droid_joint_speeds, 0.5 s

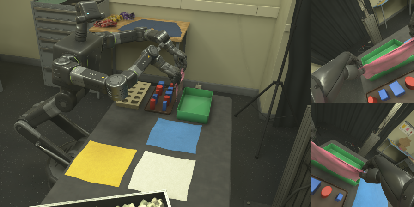R joints 98 18 -76 97 45 -86 77, 592 18 196, 16 12 -98, 99 0 17, 0, tips 15 49 123, 16 64 125, 7 45 63, -10 43 56, -22 42 51. L joints 97 56 -75 108 59 -69 57, 592 222 194, 16 -13 -98, -99 0 -17, 0, tips 16 -51 123, 15 -66 125, 6 -45 63, -10 -43 56, -22 -42 51. Torso joints 176. Base. Camera 812 -1431 932, -19 84 -51, 97 24 4

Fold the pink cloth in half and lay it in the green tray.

[0.00, 0.01, 0.00, 0.01, 0.00, 0.00, 0.00, 0.99, 0.000, 0.000, 0.000, 0.000, 0.000, 0.000, 0.000, 0.000, 0.000, 0.000, 0.000, 0.000, 0.000, 0.000, 0.000, 0.00, -0.01, 0.00, 0.00, 0.00, -0.01, 0.01, 1.00, 0.000, 0.000, 0.000, 0.000, 0.000, 0.000, 0.000, 0.000, 0.000, 0.000, 0.000, 0.000, 0.000, 0.000, 0.000, 0.000, 0.000, 0.000, 0.000]
